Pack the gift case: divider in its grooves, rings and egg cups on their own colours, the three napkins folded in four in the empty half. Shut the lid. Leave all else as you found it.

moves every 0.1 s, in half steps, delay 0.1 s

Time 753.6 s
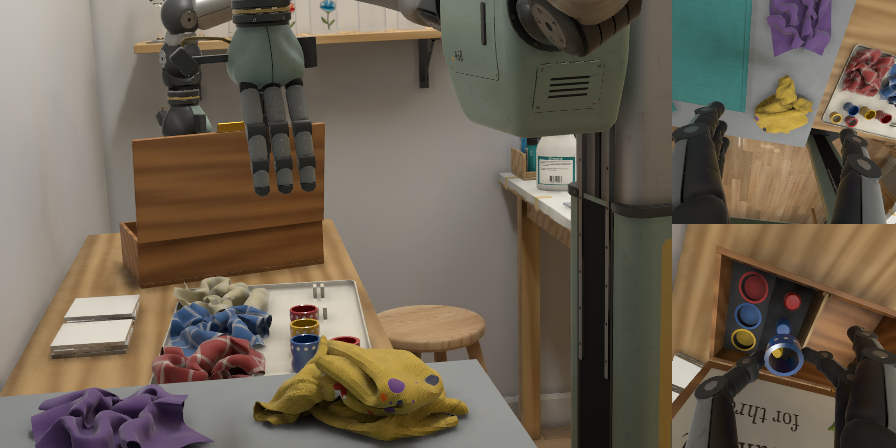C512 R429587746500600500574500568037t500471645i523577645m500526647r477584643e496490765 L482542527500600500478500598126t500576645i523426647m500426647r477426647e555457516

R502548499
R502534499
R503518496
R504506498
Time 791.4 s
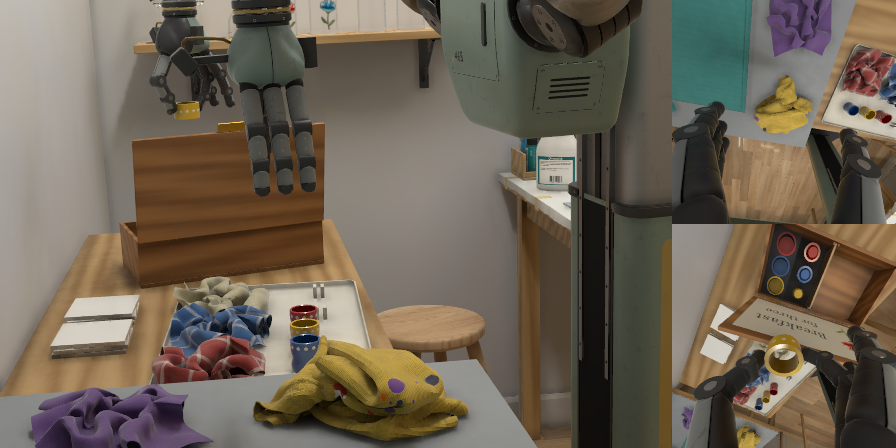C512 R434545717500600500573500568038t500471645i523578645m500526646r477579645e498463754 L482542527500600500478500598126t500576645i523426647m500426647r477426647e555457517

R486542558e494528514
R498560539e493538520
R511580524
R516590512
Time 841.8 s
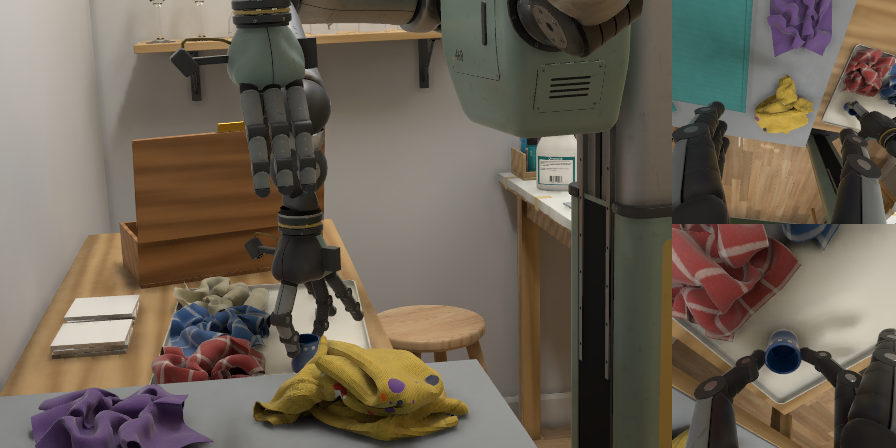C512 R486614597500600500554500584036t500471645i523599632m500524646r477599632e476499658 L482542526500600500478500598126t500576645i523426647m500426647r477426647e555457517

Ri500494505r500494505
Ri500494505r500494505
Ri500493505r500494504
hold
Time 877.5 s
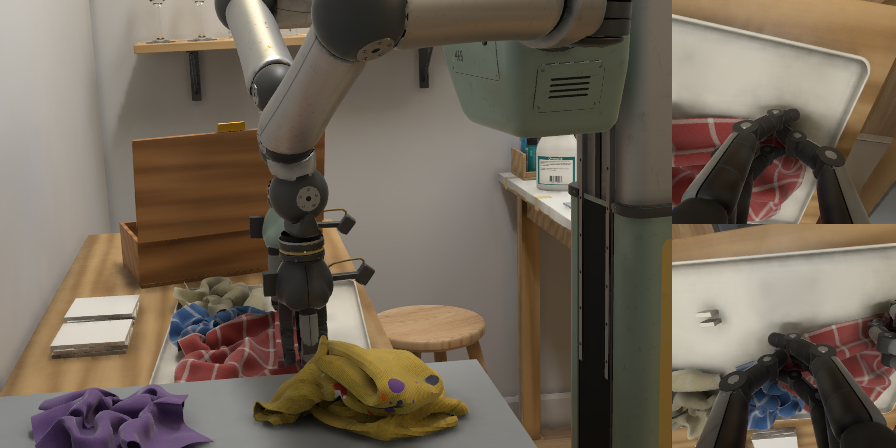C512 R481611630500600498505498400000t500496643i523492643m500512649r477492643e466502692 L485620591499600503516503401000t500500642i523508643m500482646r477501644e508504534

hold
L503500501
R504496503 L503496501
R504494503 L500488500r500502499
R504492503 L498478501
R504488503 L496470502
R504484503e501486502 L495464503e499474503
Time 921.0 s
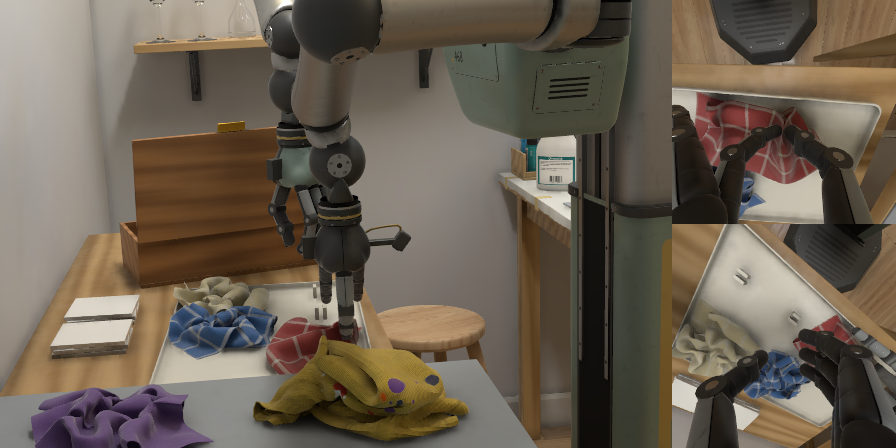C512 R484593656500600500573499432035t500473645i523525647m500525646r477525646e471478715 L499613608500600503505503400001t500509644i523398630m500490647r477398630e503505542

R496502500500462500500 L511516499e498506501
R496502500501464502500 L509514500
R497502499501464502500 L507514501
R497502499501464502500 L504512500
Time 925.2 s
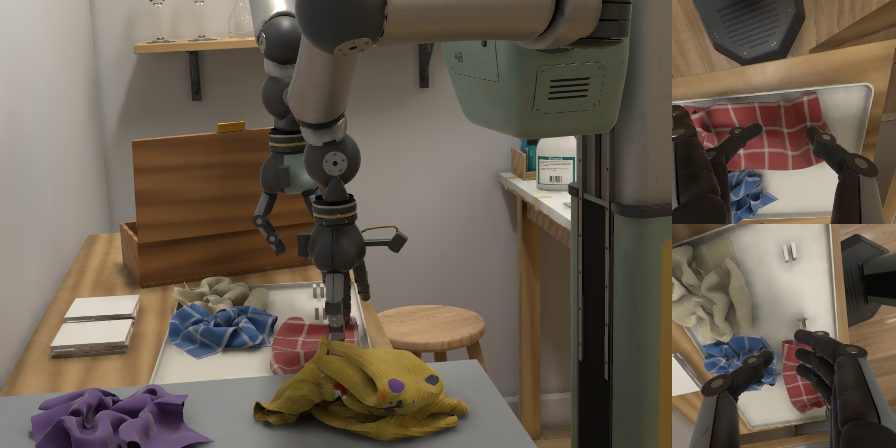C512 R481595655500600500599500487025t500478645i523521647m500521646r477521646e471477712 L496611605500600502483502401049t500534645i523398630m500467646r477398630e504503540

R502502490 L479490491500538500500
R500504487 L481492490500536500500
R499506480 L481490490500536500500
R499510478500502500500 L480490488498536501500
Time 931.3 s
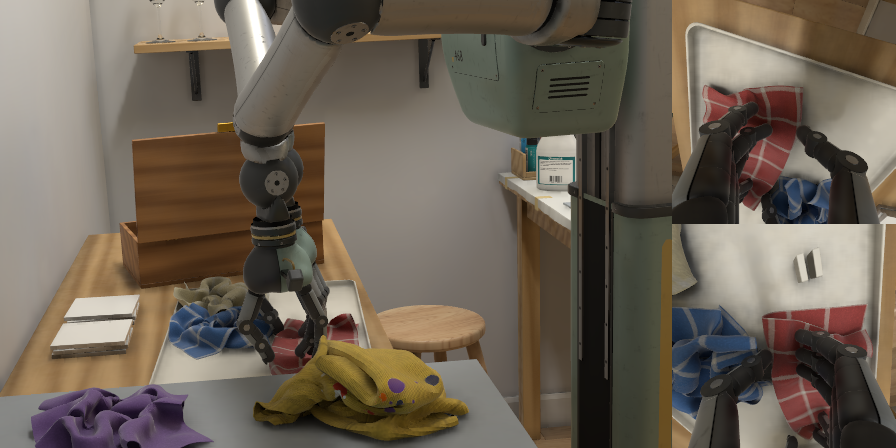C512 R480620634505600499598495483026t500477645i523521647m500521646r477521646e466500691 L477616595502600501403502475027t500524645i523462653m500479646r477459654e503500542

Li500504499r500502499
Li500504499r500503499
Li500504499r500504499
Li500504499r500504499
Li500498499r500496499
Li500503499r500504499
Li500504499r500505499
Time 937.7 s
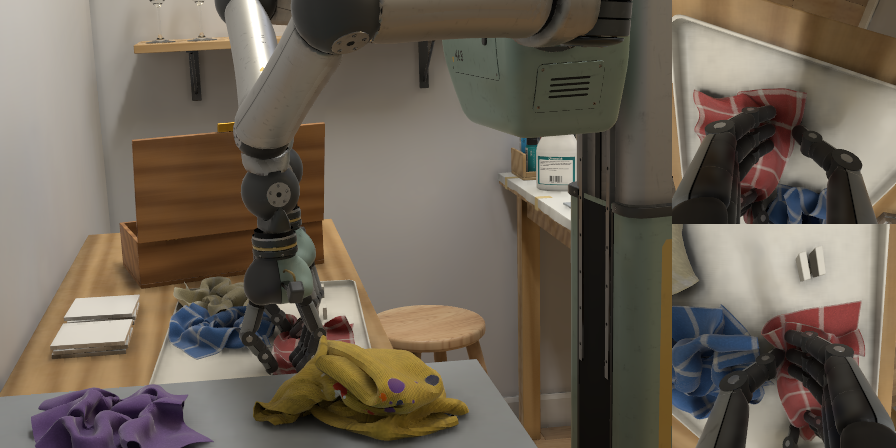C512 R480620634504600499598495483000t500492646i523510647m500510646r477510647e466501691 L477620595502600501403502475016t500516645i523483647m500482647r477482647e502503542

Li500505500m500506499r500505500
Rt500506499 Li500505500m500506499r500505500
Lm500506499r500505500
Lm500506499
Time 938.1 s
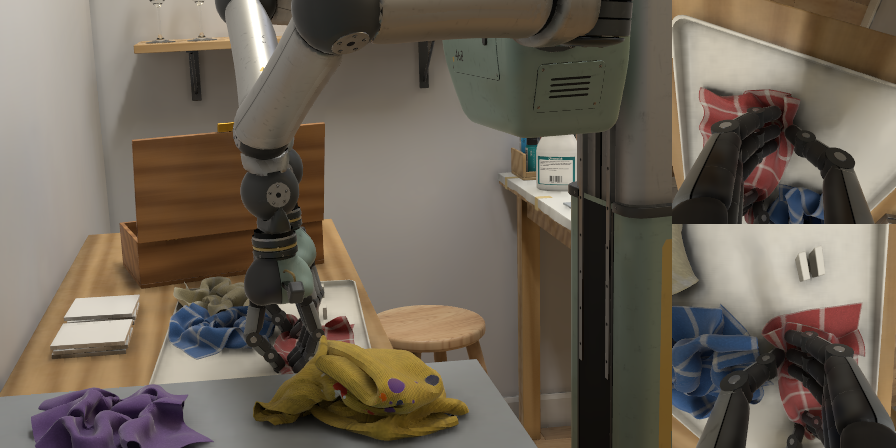C512 R480620634504600499599495483000t500492647i523510647m500510646r477510647e466501691 L477620595502600501403503475003t500510644i523488647m500489646r477487647e502503542

Rt500506498 Li500501500m500505499
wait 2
R505502502 L502502499
R506498503 L502496499
R506490503t500506498 L504488498
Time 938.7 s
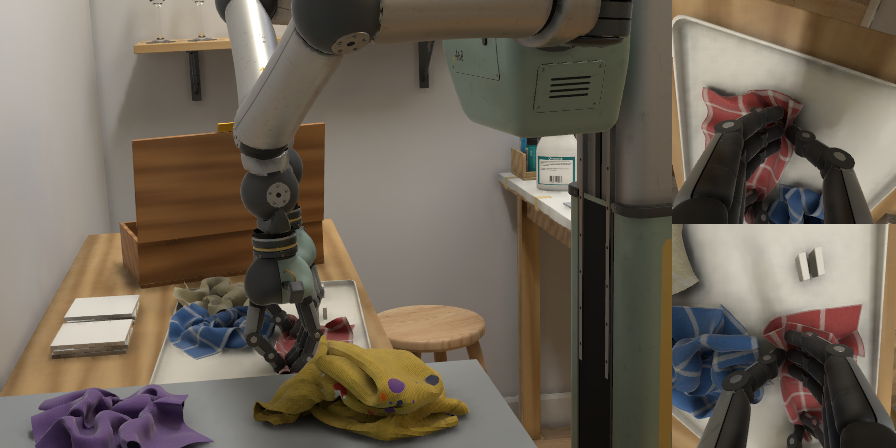C512 R480620634505600499598495483000t500493647i523510647m500511647r477510647e466500691 L477620596502600501403502475000t500510644i523490647m500492646r477490647e502503542

R506480503 L506478499
R510470502500498500500 L510470502500502500500
R513464502501494502500 L514466501500504500500
R514460501499492503500 L518460499498508501500
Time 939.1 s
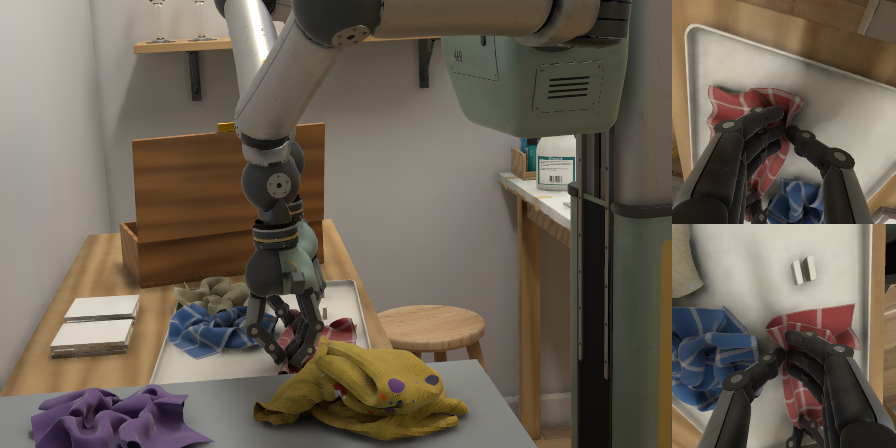C512 R481617634505600499599495484000t500494647i523510647m500511647r477510647e466498692 L478616595502600501403502475000t500510644i523490647m500493646r477490647e503500541

R519456501500490504500 L522456499499510503500
R522454502502488504500 L523454501499512503500
R522452502502488504500 L525452500499512503500e511462494
R522452504500488504500 L525452500500512500500
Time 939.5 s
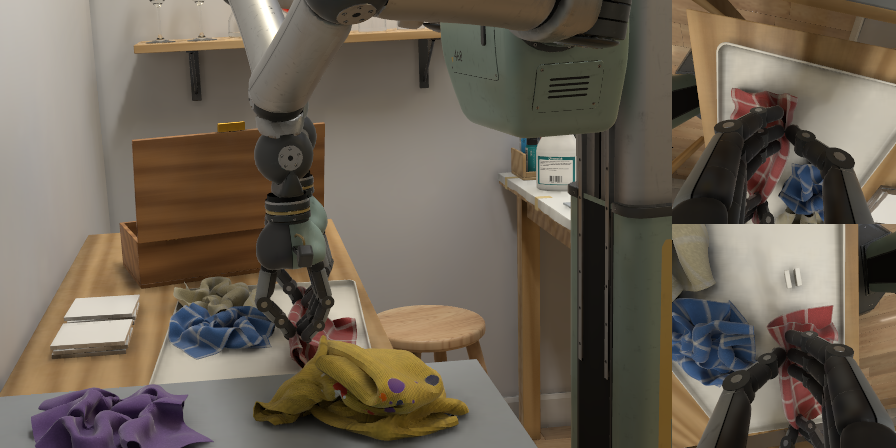C512 R485607634502600500600498492000t500494647i523510647m500511647r477510647e467491692 L482607595501600500402501482000t500510644i523490647m500493646r477490647e506494538

R524454503500490504500 L527452499500510500500
R524454503501492502500e510464497 L528454501500508500500
R528454501500492500500e511462499 L530454500500508500500
R526456502500492500500 L528456501500508500500
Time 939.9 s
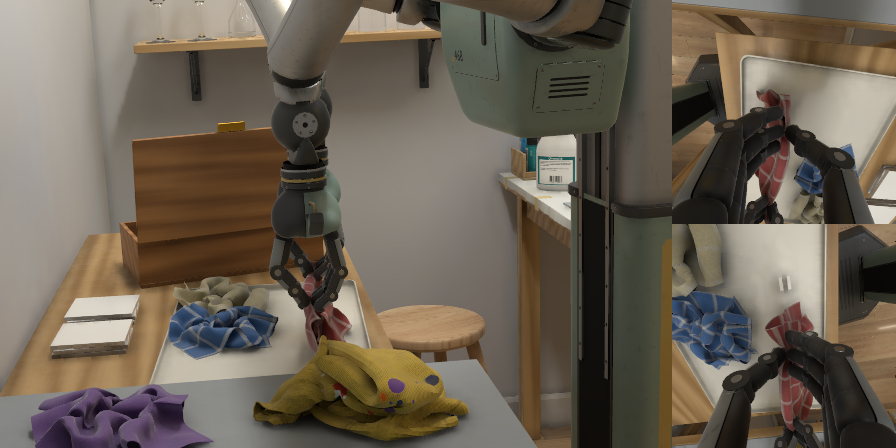C512 R489597635500600500600500499000t500494647i523510647m500511647r477510647e468483692 L488596595500600500401500490000t500510644i523490647m500493646r477490647e509486536

R526458502500494500500 L526456502500506500500
R519468501502496499500 L521468500499504498500
R513478502 L514478501
R507488501500498500500 L507490501500502500500
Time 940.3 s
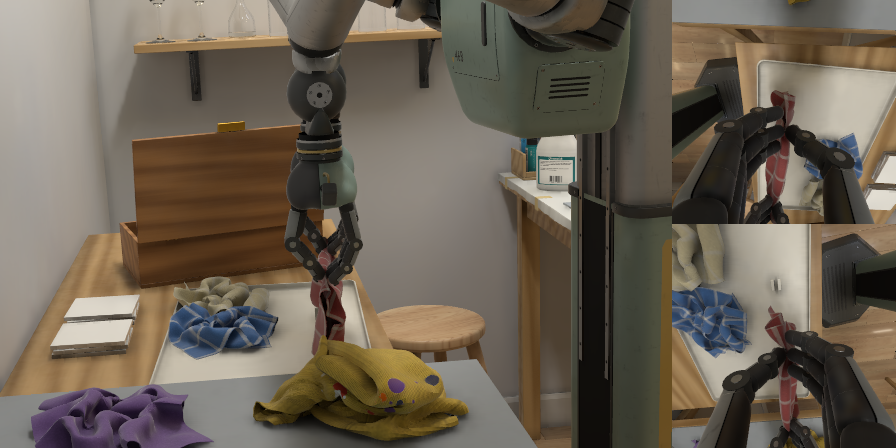C512 R494589635500600500600500504000t500494647i523510647m500511647r477510647e470477692 L493588595500600500400500495000t500510644i523490647m500493646r477490647e513480533

R503496501 L503496501
hold
hold
hold
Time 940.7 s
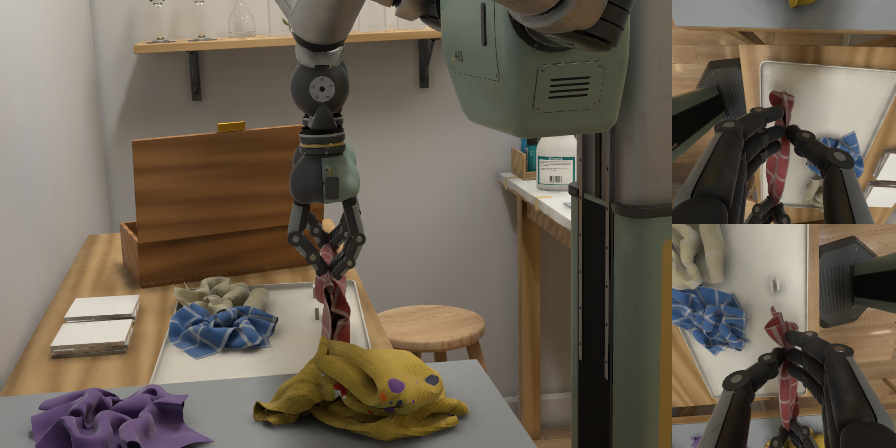C512 R495587635500600500600500505000t500494647i523510647m500511647r477510647e471476692 L494586595500600500400500496000t500510644i523490647m500493646r477490647e513479533

hold
hold
hold
hold
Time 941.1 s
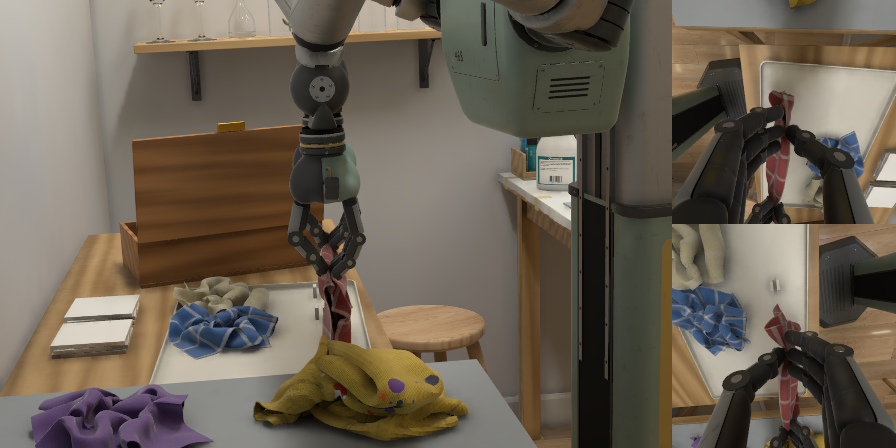C512 R495587635500600500600500505000t500494647i523510647m500511647r477510647e471476692 L494586595500600500400500496000t500510644i523490647m500493646r477490647e513479533

hold
hold
hold
hold
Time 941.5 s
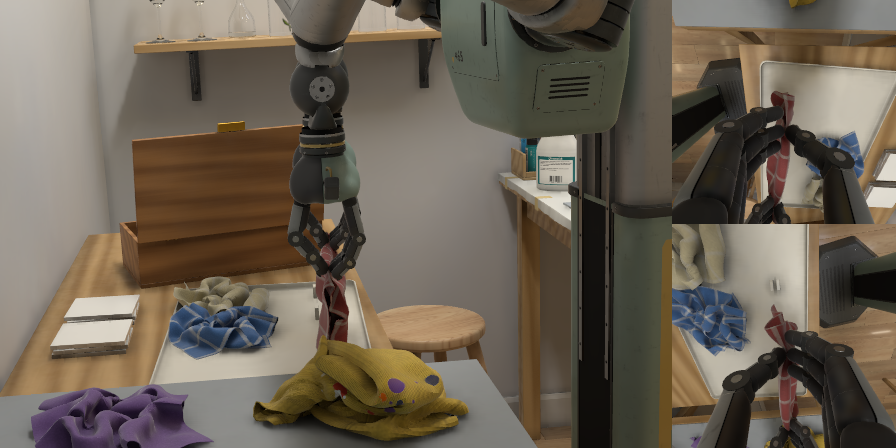C512 R495587635500600500600500505000t500494647i523510647m500511647r477510647e471476692 L494587595500600500400500496000t500510644i523490647m500493646r477490647e513479533

hold
hold
hold
hold
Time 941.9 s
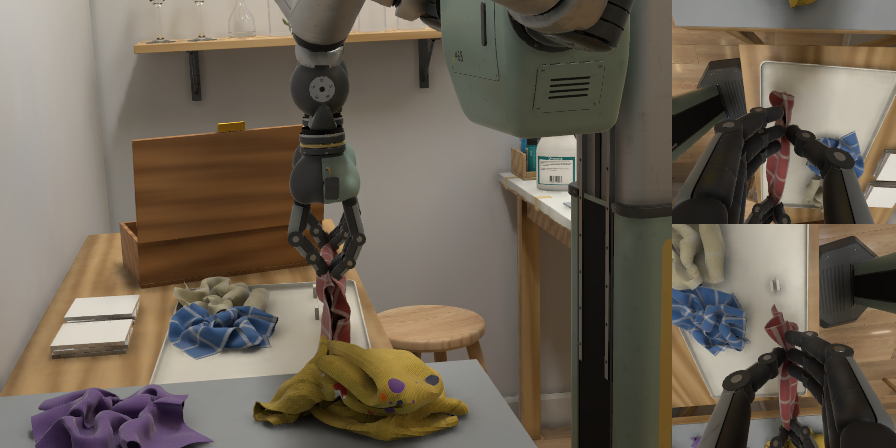C512 R495587635500600500600500505000t500494647i523510647m500511647r477510647e471476692 L494587595500600500400500496000t500510644i523490647m500493646r477490647e513479533

hold
hold
hold
hold
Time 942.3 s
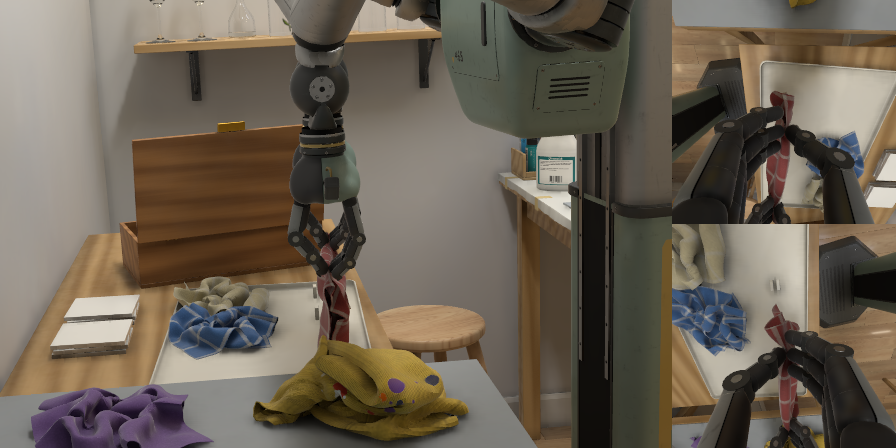C512 R495587635500600500600500505000t500494647i523510647m500511647r477510647e471476692 L494587595500600500400500496000t500510644i523490647m500493646r477490647e513479533

hold
hold
hold
hold
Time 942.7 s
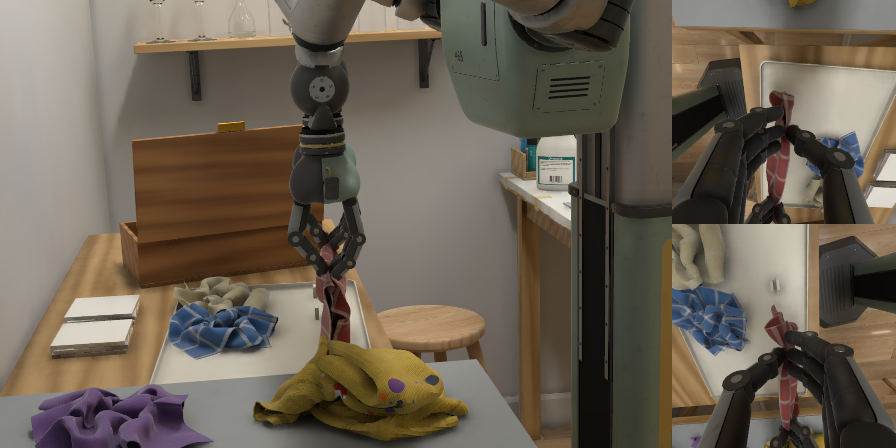C512 R495587635500600500600500505000t500494647i523510647m500511647r477510647e471476692 L494587595500600500400500496000t500510644i523490647m500493646r477490647e513479533

hold
hold
hold
hold
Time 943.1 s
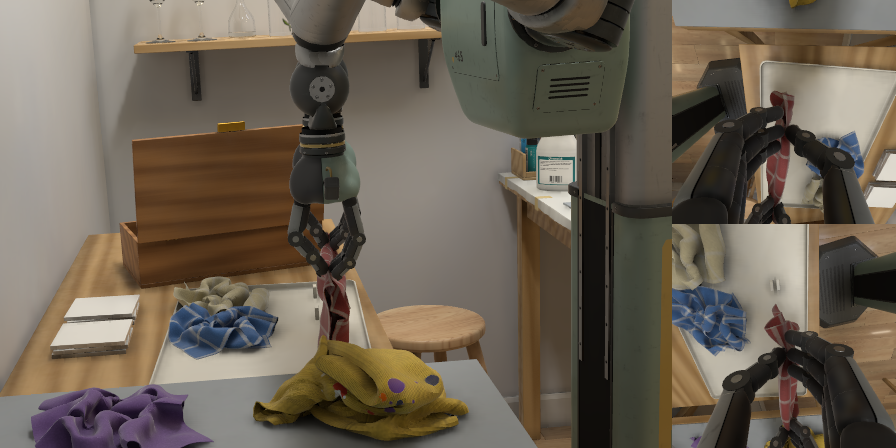C512 R495587635500600500600500505000t500494647i523510647m500511647r477510647e471476692 L494587595500600500400500496000t500510644i523490647m500493646r477490647e513479533

hold
hold
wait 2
R507500501500500496500 L507498501499500498500
R514498501501500493500 L514498501499500494500
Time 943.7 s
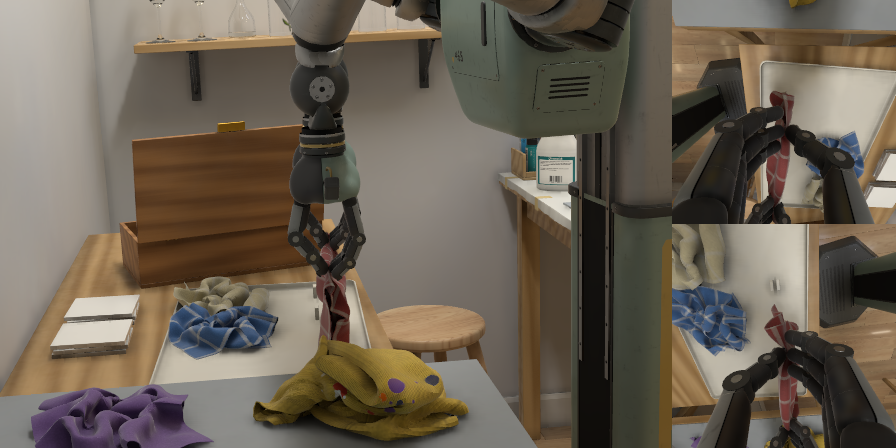C512 R495587635500600500600500505000t500494647i523510647m500511647r477510647e471476692 L494587595500600500400500496000t500510644i523490647m500493646r477490647e513479533

R523498501501500488500 L523498501501500488500
R531500499499500485500 L531498499500500484500
R536500499500500484500 L534498500499500482500
R534500500502500483500 L534500500501500481500
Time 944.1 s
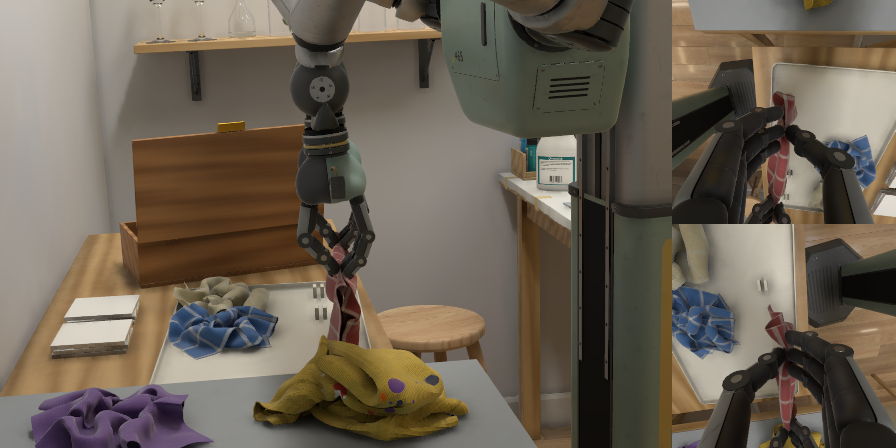C512 R499587635508600500600492505000t500494647i523510647m500511647r477510647e470478694 L499586595508600500400508496000t500510644i523490647m500493646r477490647e513480533

R534500500501500481500 L534500500502500483500
R536500499499500482500 L536500499500500484500e498502501
R537502501499500482500 L535500502499500482500e495504503
R535504502501500481500 L535504502501500481500e495510503
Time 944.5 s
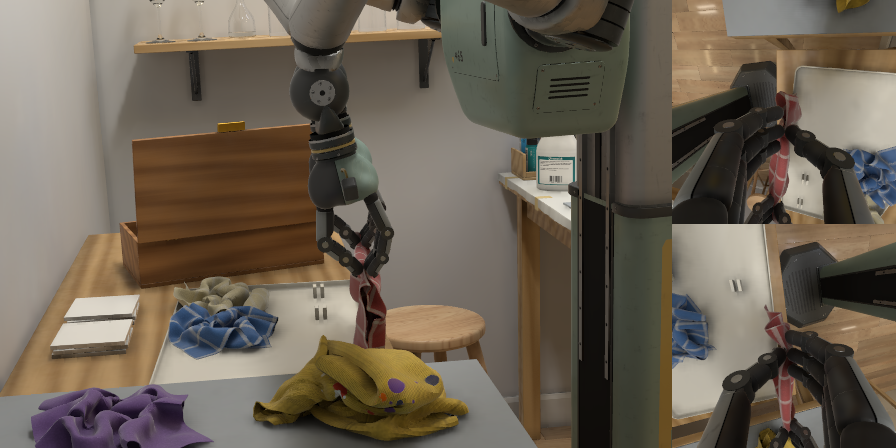C512 R507587634521598501598479505000t500494647i523510647m500511647r477510647e469481695 L506587594521598501402521496000t500510644i523490647m500493646r477490647e513481533

R531508504501500481500 L533508503501500481500
R533510503501500481500 L533510503501500481500
R533512503499500482500 L533510503501500481500
R533512503499500482500 L533512503499500482500
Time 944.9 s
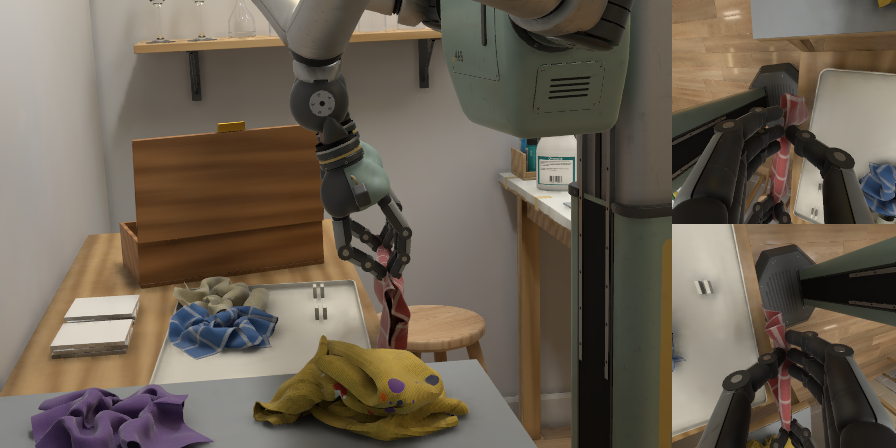C512 R514589635534594502594465504000t500494647i523510647m500511647r477510647e467486696 L513588595534594502406534496000t500510644i523490647m500493646r477490647e512483533

R531512504499500482500e496522502 L533512503499500482500
R529512503500500484500e497520499 L529510503500500484500
R523508501501500488500 L523508501501498488500
R517504502502500490500 L517504502500498491500
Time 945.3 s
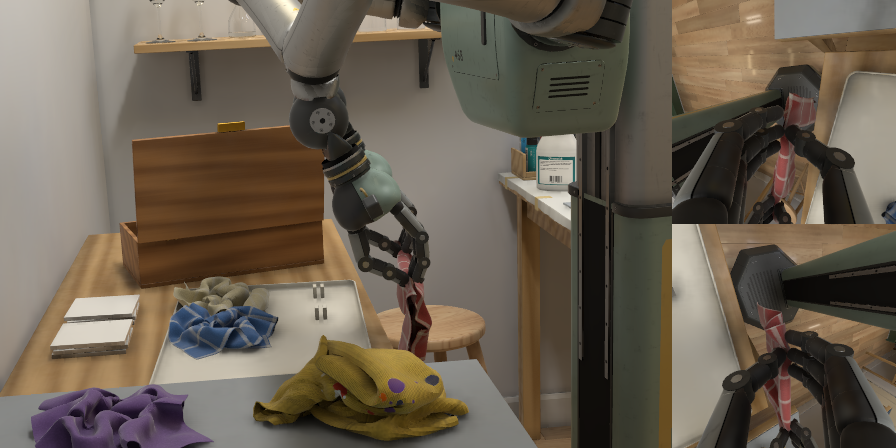C512 R521592635546589502589454504000t500494647i523510647m500511647r477510647e466492697 L520591595546589502411546496000t500510644i523490647m500493645r477490647e510488534

R510502502 L510500502500500496500
hold
hold
R501498502
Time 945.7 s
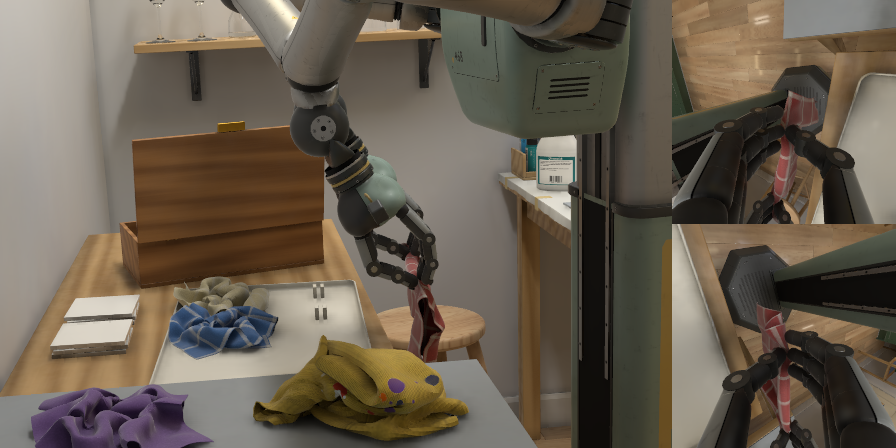C512 R523593635550586502586450504000t500494647i523510647m500511647r477510647e466494696 L522592595550587502413550496000t500511645i523490647m500493645r477490647e509489534

hold
hold
hold
hold
